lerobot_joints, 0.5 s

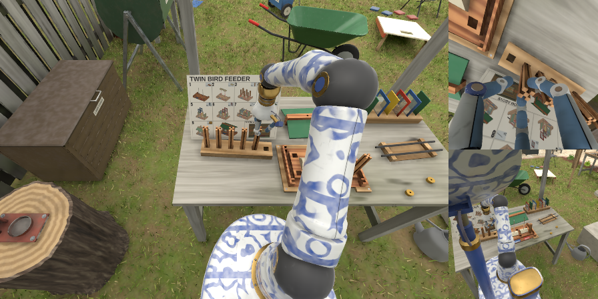R joints 15 40 22 90 -18 54 -75, 575 2 961, 0 0 -100, 5 100 0, 26, tips 0 -28 147, 16 7 147, -16 6 147. Torso joints 578. Base. Head 0 54. Camera 13 151 1593, 59 0 -81, 0 -100 0
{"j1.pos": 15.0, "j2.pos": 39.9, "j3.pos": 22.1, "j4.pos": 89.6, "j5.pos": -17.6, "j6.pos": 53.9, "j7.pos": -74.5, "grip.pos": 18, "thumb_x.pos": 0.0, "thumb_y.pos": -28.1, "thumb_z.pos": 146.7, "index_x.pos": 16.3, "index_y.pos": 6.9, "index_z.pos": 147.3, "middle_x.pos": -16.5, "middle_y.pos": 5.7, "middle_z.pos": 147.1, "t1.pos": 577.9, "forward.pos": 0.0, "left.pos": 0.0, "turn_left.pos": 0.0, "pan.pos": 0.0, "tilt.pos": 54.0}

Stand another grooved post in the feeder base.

{"j1.pos": 21.8, "j2.pos": 35.3, "j3.pos": 23.2, "j4.pos": 87.7, "j5.pos": -15.4, "j6.pos": 60.1, "j7.pos": -82.6, "grip.pos": 8, "thumb_x.pos": 0.0, "thumb_y.pos": -28.1, "thumb_z.pos": 146.8, "index_x.pos": 7.5, "index_y.pos": 6.5, "index_z.pos": 144.1, "middle_x.pos": -6.9, "middle_y.pos": 4.0, "middle_z.pos": 143.5, "t1.pos": 577.9, "forward.pos": -0.1, "left.pos": 0.1, "turn_left.pos": 0.0, "pan.pos": 0.1, "tilt.pos": 54.0}
